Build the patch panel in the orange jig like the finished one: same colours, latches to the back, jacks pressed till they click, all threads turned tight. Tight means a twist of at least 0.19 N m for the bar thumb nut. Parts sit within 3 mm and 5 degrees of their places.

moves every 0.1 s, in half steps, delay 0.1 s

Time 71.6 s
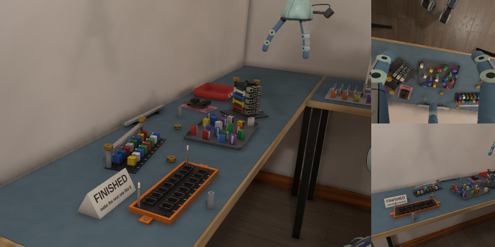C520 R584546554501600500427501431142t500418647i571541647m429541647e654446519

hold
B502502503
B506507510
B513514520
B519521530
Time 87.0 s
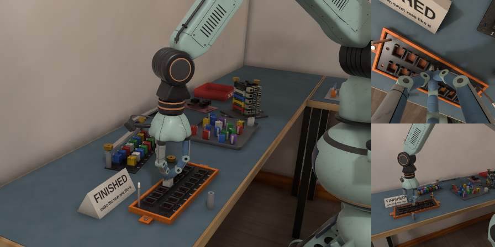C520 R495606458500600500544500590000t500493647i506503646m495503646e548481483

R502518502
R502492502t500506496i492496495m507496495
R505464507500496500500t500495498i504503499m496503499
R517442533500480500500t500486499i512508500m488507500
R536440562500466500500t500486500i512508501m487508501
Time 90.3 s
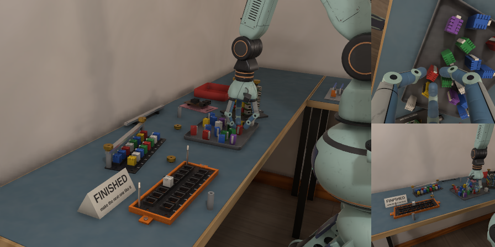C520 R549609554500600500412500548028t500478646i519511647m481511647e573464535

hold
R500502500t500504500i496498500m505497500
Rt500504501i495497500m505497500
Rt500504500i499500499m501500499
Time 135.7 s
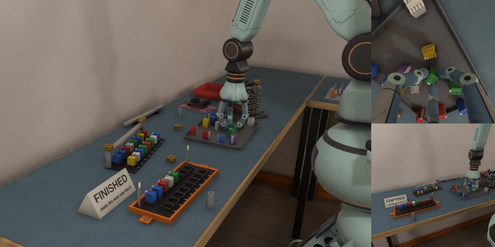C520 R542611558500600500503500400020t500482647i516509647m484509647e569468537

Rt500505497i493496495m507496496
R500498500t500507496i490494494m510494494
R500476500
R498450498m509495496
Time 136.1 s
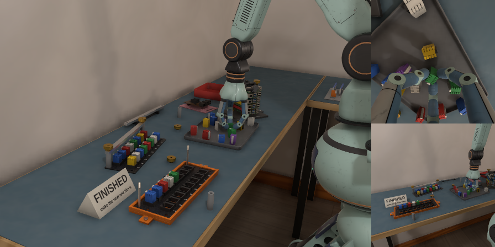C520 R542611558500600500503500400018t500483646i515508646m485508646e569468537

R496428485500504500500
R490418468500508500500
R477436434500512498500i491495496
R465462404500514498500
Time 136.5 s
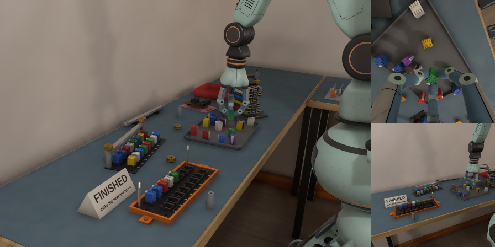C520 R541596555499600500500500400017t500484646i514508646m485508646e578459529

R461484389498514500500
R462496383498516500500
R460500383498516500500
R459502381498516502500
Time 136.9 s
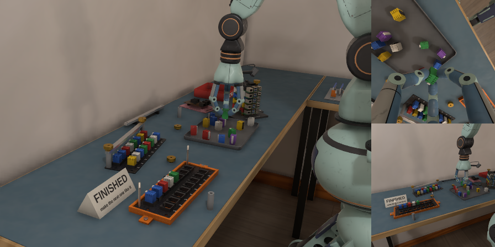C520 R533591532500600501489501401017t500484646i514508646m485508646e579456518

R459502381498516502500
R460502383496516499500
R460502383496516499500
R459502381498516500500
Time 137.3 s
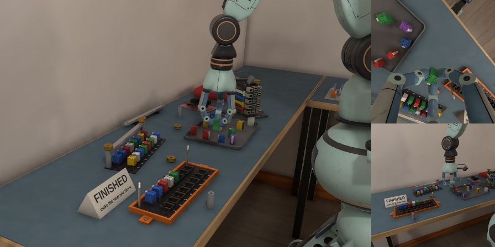C520 R525591507500600501477501403017t500484646i514508646m485508646e574457509

R459502381498516502500
R461502381498516502500
R462506385498516500500
R463516392498516500500
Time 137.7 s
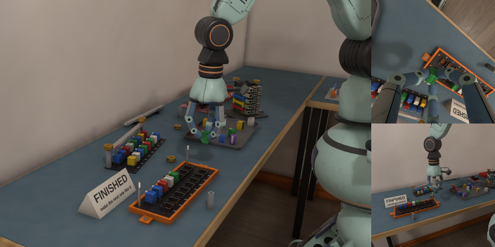C520 R516591482500600501465501406017t500484646i514508646m485508646e568461498

R474540426498512500500
R486564460
R494566487498502502500
R498554498498502502500
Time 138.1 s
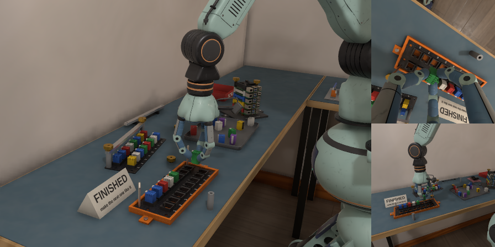C520 R510599465501600501457502409017t500484646i514508646m485508646e559469489

R502530500
hold
hold
hold
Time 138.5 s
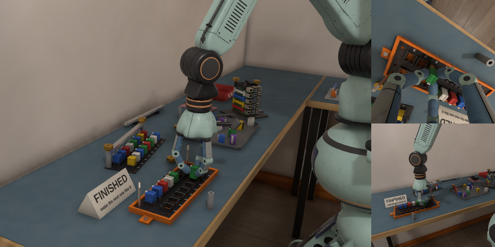C520 R510606465500600501457501410017t500484646i514508646m485508646e555473487

R498504500500496500500
R496508499500492500500
R498512500
R500512500
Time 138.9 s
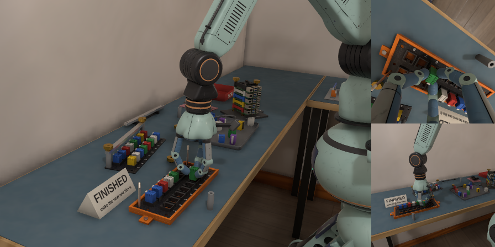C520 R510608465500600500460500408017t500484646i514508646m485508646e554473487

R500512500
R500512500
hold
hold
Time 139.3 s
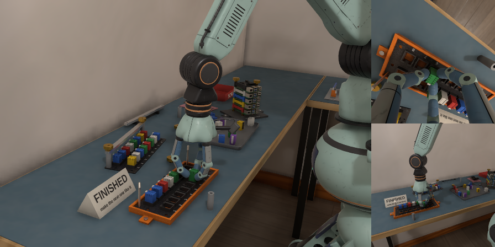C520 R510609465500600500460500408017t500484646i515508646m485508646e553474487

R500508502
hold
Rt500508497i489494495m511494495
Rt500512495i484491491m516491491
R500510500t500512494i483490490
Rm516490491
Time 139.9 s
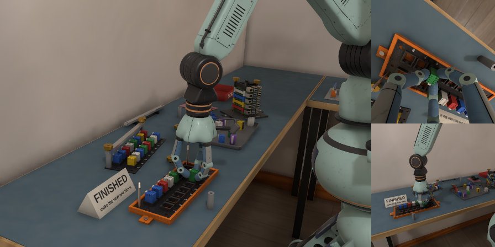C520 R510609465500600500460500408016t500485646i515508646m486509645e553474487

Ri482490490
hold
R500508502
hold
R500504502
R500500502t500508497i486493493m512492494
Rt500503499i495497498m504497498
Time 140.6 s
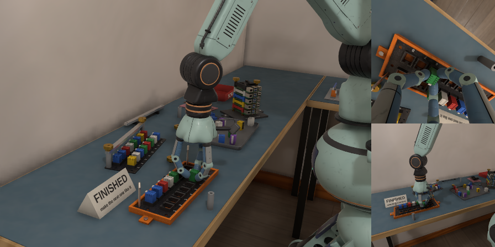C520 R510609465500600500460500408016t500485645i515508646m486509645e553474487

Rt500499500i501500500m499500500
Rt500498500i502501500m499501500
hold
hold
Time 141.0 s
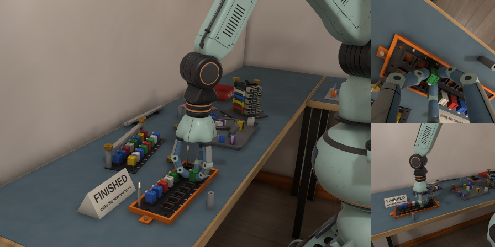C520 R510609465500600500460500408021t500483646i517509647m484510646e553474487

hold
R500498500i499500499
R500496500t500503501i499500500m503498501
R500496500m499500501
Rt500504500
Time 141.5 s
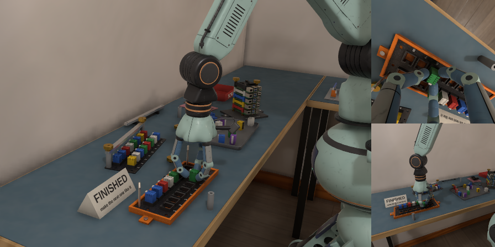C520 R510609465500600500460500408020t500484646i518509647m485510647e553474487

Rt500502499i495498498m504497498
Rt500507496i488494494m511493494
Rt500508495i486492493m514492493
Ri488493494m512493494
R500502500
R500506500
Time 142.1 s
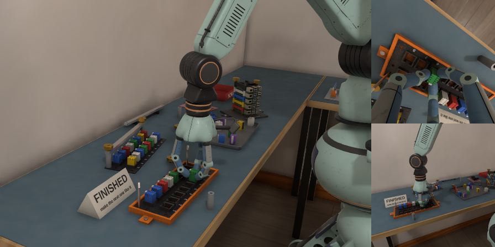C520 R510609465500600500460500408016t500486646i516508646m485508646e553474487

R500508500m512495494
R500510500t500509496i486493493m513494493
Rt500510495i485492492m515492492
Rt500511495i483491490m516491491
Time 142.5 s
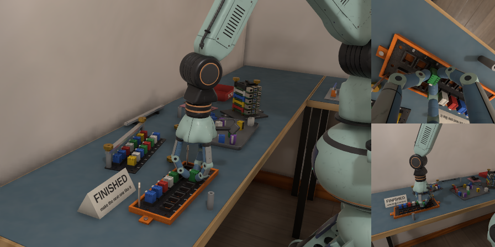C520 R510610465500600500460500408016t500486645i516508646m486508646e553475487

hold
hold
R500504500t500505498i491495496m509496496
R500502500t500500499i500500501m501500500
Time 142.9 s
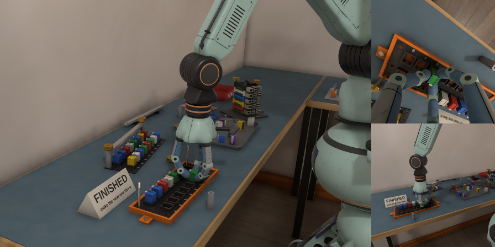C520 R510610465500600500460500408016t500486645i516508646m486508646e553475487

Rt500498500i502501500m498501500
R500498500t500497500i502501500m498501500
R500484500t500498500
R500470500m499501500
R502470502500502500500
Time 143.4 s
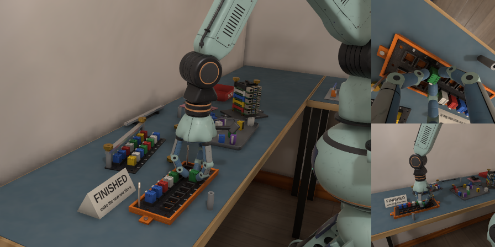C520 R510608465500600500460500408021t500483645i518509646m484509646e554474487

R502482502500506500500t500502502i496499501m503498501
Rm503498501
R498500500t500503501i496498500m504498500
Rt500505500i494497500m505497500
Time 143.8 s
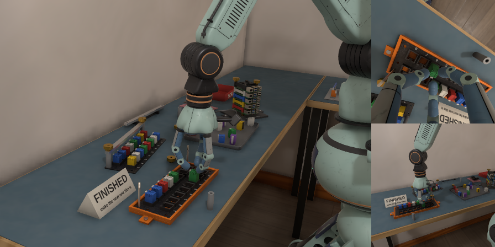C520 R510604465500600500457500410018t500484647i516509647m485509647e556471488

Rt500505500m505497500
Rt500505500i495497500m505497500
Rt500505500i494497500m505497500
R500502500t500505500i494497500m505497500
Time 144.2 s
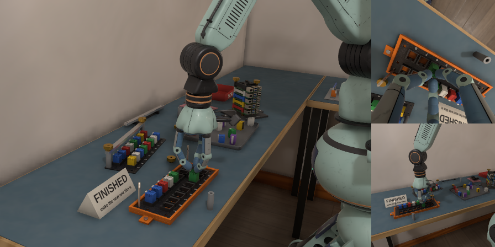C520 R510604465500600500457500410007t500490647i511506647m490506647e556471488

R500506500t500505500i494497500m505497500
R500516500t500505498i494496497m506497497
R502524500t500506497i493496496m507496496
R502530500t500506497
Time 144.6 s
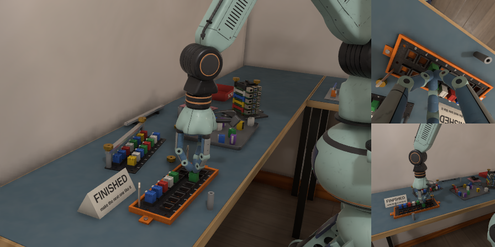C520 R510605465500600500457500410000t500493648i507504648m493503648e556472488

R500528500t500511495i489494493m511494494
R500524500t500520488i478488484m523488484
Rt500529480i468482472m532483472
Rm532482472
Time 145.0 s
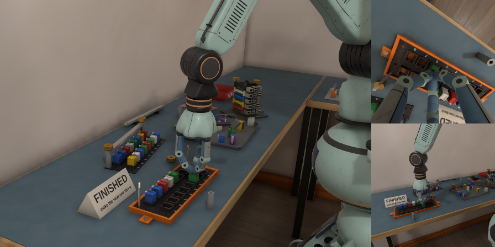C520 R510606465500600500457500410000t500493647i505503646m494502646e555473487

hold
R500518498t500528481i469483473m531483473
R500492500t500519487i478488482m522488482
R501462506500502500500t500500496i498499495m502500495
R505440537498506500500t500486499i512507500m488508500
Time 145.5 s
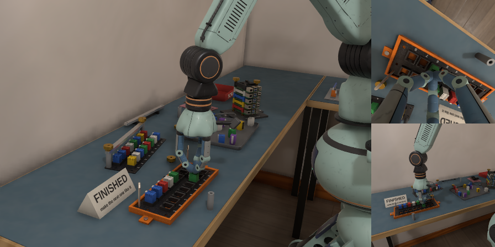C520 R510605465500600501457501410000t500493647i505503646m495502646e555472488

R511440576498510500500t500485500i514508501m487508501
R515466605500512500500
R517490618502514500500t500495501
R517500622502514500500
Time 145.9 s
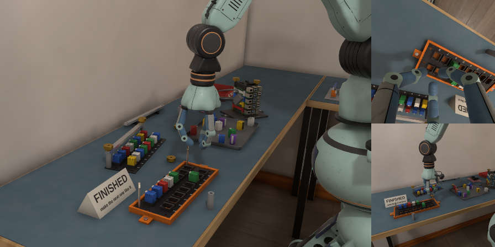C520 R513595483500600500450499413025t500479646i518510646m483510646e563464497

R517500622500514500500m499501500
R517500622500514498500
R519500622502512498500
R517500620502512500500
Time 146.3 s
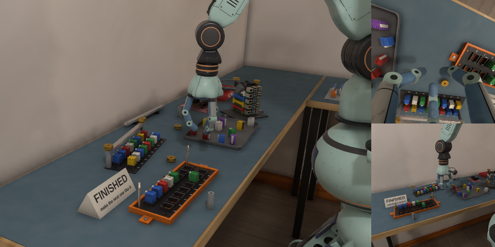C520 R517595509500600499441499419028t500478647i519511647m481511646e567462509

R517502618502514500500
R515512605502512500500
R512524587502510500500
R506534557502508498500
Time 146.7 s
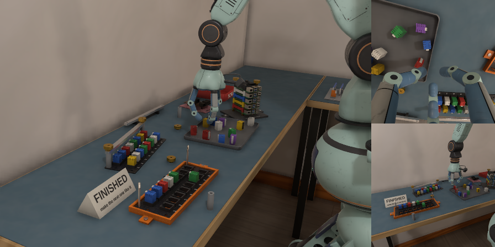C520 R520597533500600499434499425028t500478647i519511647m481511646e569462519

R504538531502506498500
R503526510
R502510502
hold
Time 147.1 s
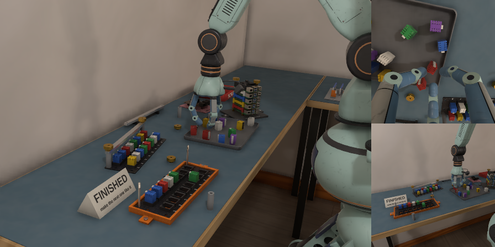C520 R521603539500600499432500427028t500478647i519511647m481511646e565466524

hold
R498512500
R498524502
R500532502500502500500
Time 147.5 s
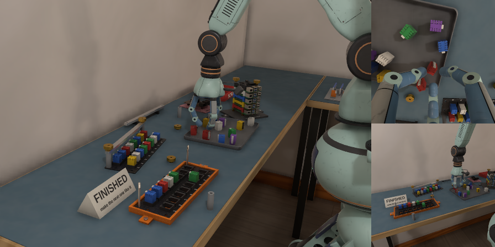C520 R521605539500600500432500427028t500478647i519511647m481511646e564467524

R500528502
R500522500
R500516500t500505500i495498500m504498500
hold
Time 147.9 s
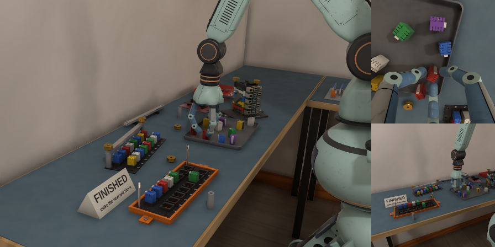C520 R521610539500600500431500428028t500478647i519511647m481511646e560470526

Rt500505500i495498500m504498500
R500500500t500505500i495497500m504497500
Rt500502499i498498499m502499499
Rt500504498i494496497m506496497
Rt500507496i490494494m510494494
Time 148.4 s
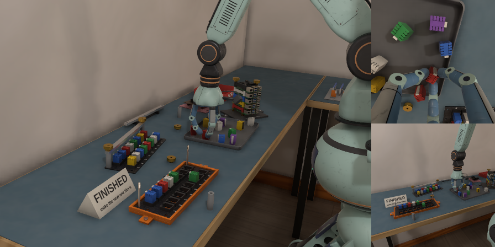C520 R521611539500600500431500428019t500483647i515509648m484509647e559471526

hold
R500496500
R500476500
R500452498500502500500m509496496
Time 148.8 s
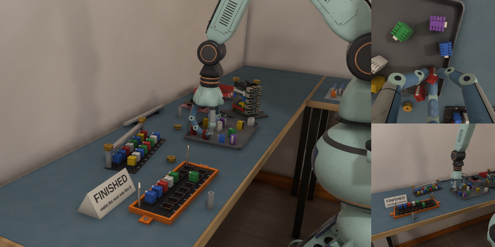C520 R521610539500600500431500428017t500484646i514508646m485508646e560471526

R499432490500520500500
R497426477500540500500
R492438454500560500500
R488458430500576500500
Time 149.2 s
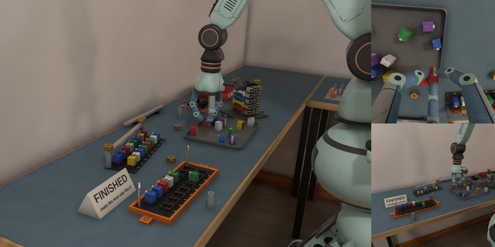C520 R521597537500600500421500439017t500484646i514508646m485509646e568463522

R486480417498582500500
R484492413498584500500
R484498413498584500500
R485500411498584500500
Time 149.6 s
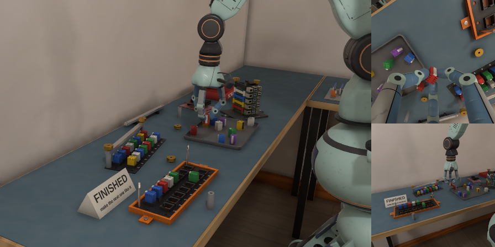C520 R518591520500600501400500493017t500484646i514508646m485509646e571460514

R485502411498586500500
R486502413498584502500
R487500411498586502500
R487500411498584500500
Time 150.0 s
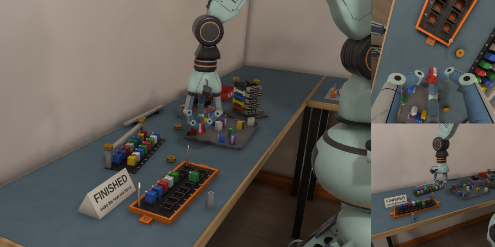C520 R514592501500600501415500553017t500484646i514508646m485509646e568461506

R485500411498584500500
R484500413498584502500
R487500411498586500500
R486502413498584500500
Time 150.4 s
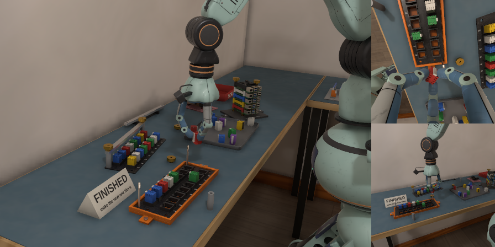C520 R511591482500600501463499593017t500484646i514508646m485509646e565463498

R486506413498584500500
R487514419498580500500
R490538442498564502500
R494562469500544502500
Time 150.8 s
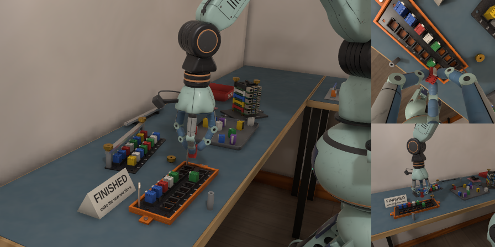C520 R508593464501600501523499597017t500484646i514508646m485509646e561467489

R497564490500522500500
R498552498
R500528500
hold
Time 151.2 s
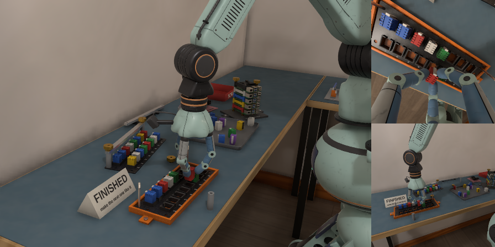C520 R507605459501600501543499590017t500484646i514508646m485509646e554474485

hold
hold
R500504502
R500506502500498500500
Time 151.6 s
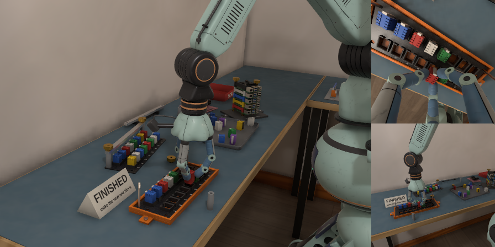C520 R507606459500600501542499591017t500484646i514508646m485509646e554475484

R500510500
R500514500
R500514500
R500512500
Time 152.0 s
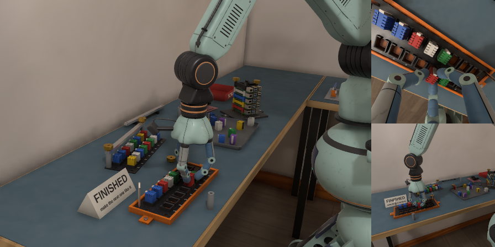C520 R507608460500600501542499591017t500484646i514508646m485509646e553476484

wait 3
R500504500t500503499i495498498m504497498
R500502500t500499500i499500500m501500500
Rt500498500i502501500m498501500
R500498500t500497500i503501500m497502500
R500484500m498501500
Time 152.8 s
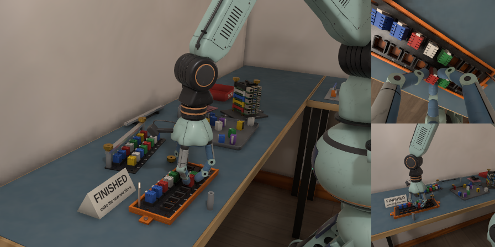C520 R507609460500600500542499591020t500483646i515509647m484510646e552476484

R500468500
R500470498500502502500t500498500i501501500
R500484498498504500500t500504500i496498500m504498500
hold
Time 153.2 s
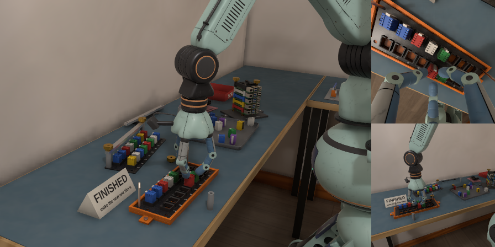C520 R507604459500600500542500591024t500480646i517510646m482510646e555473485

R498500500500502500500m504497500
Rt500504500i496497500m504497500
Rt500504500i496498500m504497500
Rt500504500i496498500m504498500
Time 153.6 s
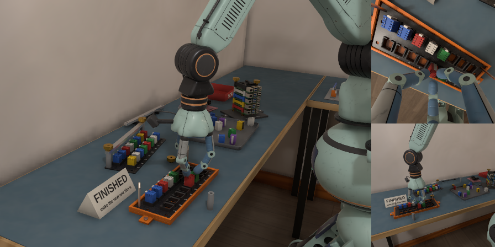C520 R507604459500600500544500590015t500485646i513508647m486508647e555473485

Rt500504500i496498500m504498500
R500502500t500504500i496497500m504498500
R500506500t500504500i496497500m504497500
R500516500t500504501i495497500m505497500
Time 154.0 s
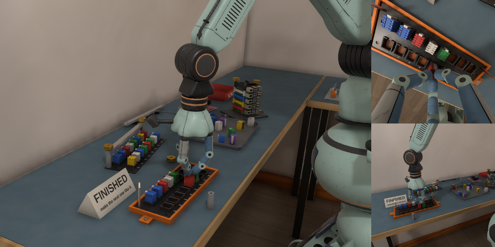C520 R507604459500600500544500590004t500490646i509505647m491505647e555473485

R500524500t500504501m505497500
R502526500t500502499i497498499m503499499
R500526500t500506497i494497497m506497497
R500524500i493497497m506497497
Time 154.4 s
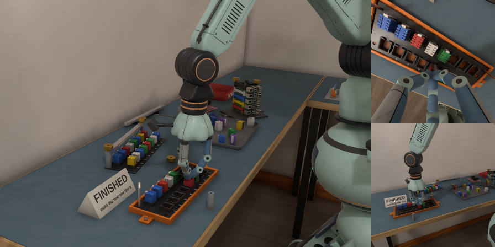C520 R507606459500600500544500590000t500492648i506503647m494503647e554474484

hold
Rt500515492i482491489m518491489
Rt500524485i472485478m528485478
R502518500t500527482i468482473m531483473
R502490500t500518487i478488482m522488482
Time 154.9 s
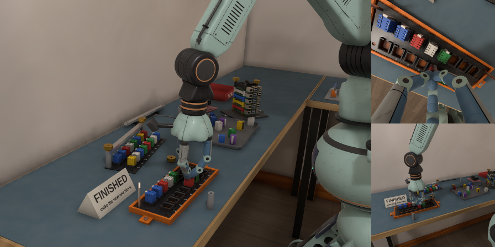C520 R507606459500600500544500590000t500493647i505502646m495502646e553475484

R505458509500502498500t500500496i498499495m502500495
R518438541500510500500t500487499i512508500m488508500
R533444580500518500500t500486500i514509501m487509501
R543468605500522500500t500488502
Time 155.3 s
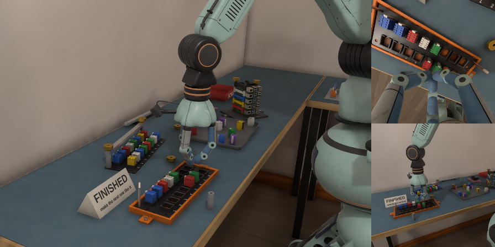C520 R510598465500600500548500588008t500486645i510505644m490505644e558469488

R546490616500522500500t500495501
R549498620500522500500
R549500622502522498500
R549500622502522498500
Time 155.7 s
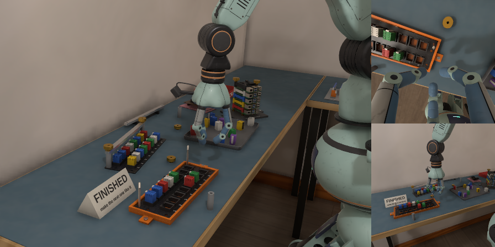C520 R520595490499600499562501578028t500478646i519511646m482511646e567461501

R547500620502522500500
R548500618502522500500
R549500620502522498500
R547500620502522498500
